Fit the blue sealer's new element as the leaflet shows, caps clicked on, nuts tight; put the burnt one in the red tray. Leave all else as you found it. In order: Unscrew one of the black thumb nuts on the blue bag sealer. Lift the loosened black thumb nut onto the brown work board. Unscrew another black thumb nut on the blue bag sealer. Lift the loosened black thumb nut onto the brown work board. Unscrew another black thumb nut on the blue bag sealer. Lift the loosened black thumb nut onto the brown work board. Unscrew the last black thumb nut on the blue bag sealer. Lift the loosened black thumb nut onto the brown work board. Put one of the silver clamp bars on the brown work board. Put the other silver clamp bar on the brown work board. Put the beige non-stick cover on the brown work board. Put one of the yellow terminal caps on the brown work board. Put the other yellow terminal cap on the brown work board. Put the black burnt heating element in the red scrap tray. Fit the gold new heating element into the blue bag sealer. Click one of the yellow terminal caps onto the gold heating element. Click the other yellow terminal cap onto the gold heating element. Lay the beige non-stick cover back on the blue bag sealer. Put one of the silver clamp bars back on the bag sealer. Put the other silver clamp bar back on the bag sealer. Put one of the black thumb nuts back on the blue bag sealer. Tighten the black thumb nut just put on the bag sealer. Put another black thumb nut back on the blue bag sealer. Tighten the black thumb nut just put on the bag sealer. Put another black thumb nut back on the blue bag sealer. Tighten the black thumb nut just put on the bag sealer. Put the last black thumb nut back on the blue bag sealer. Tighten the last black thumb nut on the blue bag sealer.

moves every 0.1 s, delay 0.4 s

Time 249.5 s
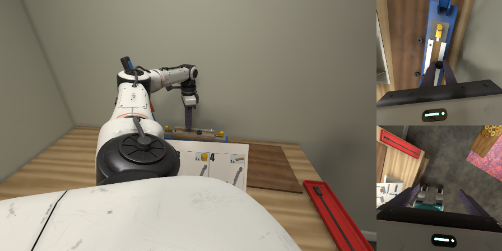C532 R594531227500600500519500402128e570498165 L499615426499600500493500600025e463541361 E580532

hold
hold
hold
hold
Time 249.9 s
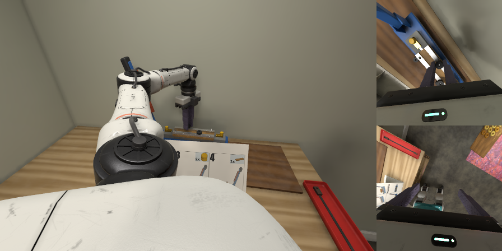C532 R594531227500600500519500402128e570498165 L499615426499600500573500569025e463542361 E580532

L499500500500496500500
L500500500500477499500
L500500500500456499500
L500499500500447500500
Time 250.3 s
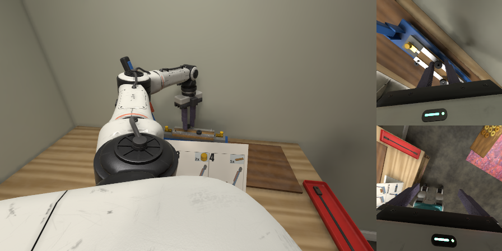C532 R594531227500600500519500402128e570498165 L500616426500600500575500566035e463542361 E580532

L500499501500446500500
L500500501500446500500
L500501500500445500500
L500500500500445500500
